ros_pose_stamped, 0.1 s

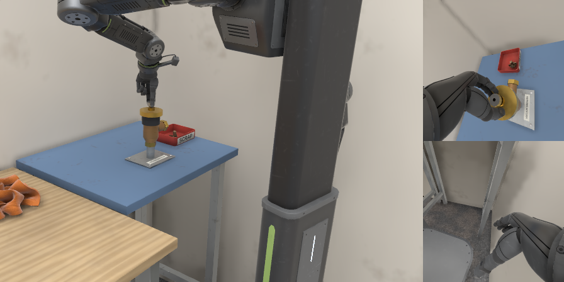R 106 -242 635, -7 36 -93, 98 -15 -13, 81, tips 13 -10 103, 18 89 104, 3 90 105, -11 90 102, -24 88 86. L 431 80 1014, -17 10 -98, -83 53 20, 30, tips 13 -18 105, 20 -60 105, 5 -60 105, -8 -33 55, -18 -33 50. Base. Camera -701 929 1402, 67 -66 -34, -69 -72 6
right_pose: {position: {x: 0.1061, y: -0.2422, z: 0.6349}, orientation: {x: -0.752, y: -0.632, z: -0.090, w: 0.165}}
right_gripper: {position: 0.0806}
right_thumb: {thumb_x: 0.0126, thumb_y: -0.0104, thumb_z: 0.1033}
right_index: {index_x: 0.0177, index_y: 0.0890, index_z: 0.1043}
right_middle: {middle_x: 0.0033, middle_y: 0.0896, middle_z: 0.1053}
right_ring: {ring_x: -0.0105, ring_y: 0.0899, ring_z: 0.1022}
right_little: {little_x: -0.0236, little_y: 0.0879, little_z: 0.0857}
left_pose: {position: {x: 0.4306, y: 0.0800, z: 1.0145}, orientation: {x: 0.479, y: -0.872, z: -0.086, w: 0.049}}
left_gripper: {position: 0.0298}
left_thumb: {thumb_x: 0.0128, thumb_y: -0.0180, thumb_z: 0.1051}
left_index: {index_x: 0.0198, index_y: -0.0604, index_z: 0.1054}
left_middle: {middle_x: 0.0050, middle_y: -0.0604, middle_z: 0.1054}
left_ring: {ring_x: -0.0081, ring_y: -0.0335, ring_z: 0.0555}
left_little: {little_x: -0.0181, little_y: -0.0333, little_z: 0.0497}
base: {forward: 0.0000, left: 0.0000, turn_left: 0.000}

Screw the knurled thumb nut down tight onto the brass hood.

right_pose: {position: {x: 0.1063, y: -0.2425, z: 0.6345}, orientation: {x: -0.752, y: -0.632, z: -0.091, w: 0.165}}
left_pose: {position: {x: 0.4332, y: 0.0796, z: 1.0155}, orientation: {x: 0.760, y: -0.644, z: -0.058, w: 0.069}}
left_thumb: {thumb_x: 0.0128, thumb_y: -0.0176, thumb_z: 0.1050}
left_index: {index_x: 0.0199, index_y: -0.0608, index_z: 0.1055}
left_middle: {middle_x: 0.0050, middle_y: -0.0601, middle_z: 0.1053}
left_ring: {ring_x: -0.0081, ring_y: -0.0334, ring_z: 0.0555}
left_little: {little_x: -0.0179, little_y: -0.0334, little_z: 0.0491}
base: {forward: -0.0001, left: 0.0000, turn_left: 0.000}
